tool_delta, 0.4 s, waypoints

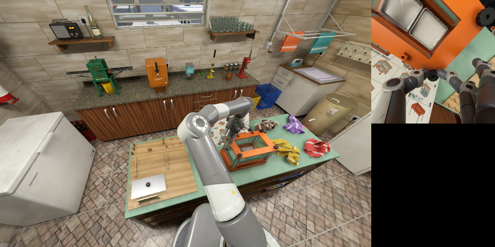R 321 699 549, -1 100 -3, -67 -3 -75, 15, tips 0 -20 174, 30 94 176, 0 18 177, -30 95 176. Base. Camera 936, 0 72 70, 100 0 0

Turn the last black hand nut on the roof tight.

R493502500500499497485t500501500i500501500m500497500r500500500 B500500500
